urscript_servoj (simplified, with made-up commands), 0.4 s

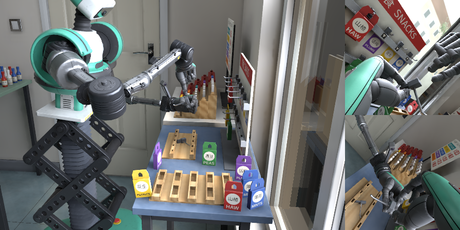R joints 75 45 -61 111 102 -65 -43, 440 -10 262, 17 20 -96, -16 97 18, 17, tips 15 24 124, 15 70 125, 6 43 73, -10 40 66, -21 39 59. L joints 2 27 -24 111 -42 19 145, 458 9 192, 12 -99 5, -95 -13 -29, 0, tips 15 -40 124, 16 -55 125, 7 -45 63, -10 -43 56, -22 -42 51. Torso joints 255. Base. Camera 528 -1213 583, -11 94 -33, 99 11 0
right: servoj([1.3082, 0.7779, -1.0570, 1.9295, 1.7763, -1.1265, -0.7545])
right: rq_move(209)
right: set_thumb([0.015, 0.024, 0.124])
right: set_index([0.015, 0.070, 0.125])
right: set_middle([0.006, 0.043, 0.073])
right: set_ring([-0.010, 0.040, 0.066])
right: set_little([-0.021, 0.039, 0.059])
left: servoj([0.0304, 0.4629, -0.4116, 1.9321, -0.7293, 0.3263, 2.5263])
left: rq_move(255)
left: set_thumb([0.015, -0.040, 0.124])
left: set_index([0.016, -0.055, 0.125])
left: set_middle([0.007, -0.045, 0.063])
left: set_ring([-0.010, -0.043, 0.056])
left: set_little([-0.022, -0.042, 0.051])
set_torso([0.255])
set_base([0.000, 0.000, 0.0000])

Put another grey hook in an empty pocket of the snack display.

right: servoj([1.0752, 1.0413, -0.9473, 2.1410, 1.7215, -0.8345, -1.1906])
right: set_middle([0.006, 0.043, 0.074])
right: set_ring([-0.010, 0.040, 0.065])
right: set_little([-0.021, 0.039, 0.060])
left: servoj([0.0888, 0.3995, -0.6068, 1.9801, -0.6868, -0.1759, 2.6059])
left: set_thumb([0.016, -0.049, 0.121])
left: set_index([0.018, -0.045, 0.121])
left: set_ring([-0.010, -0.044, 0.055])
left: set_little([-0.021, -0.041, 0.051])
set_base([0.000, 0.000, 0.0001])
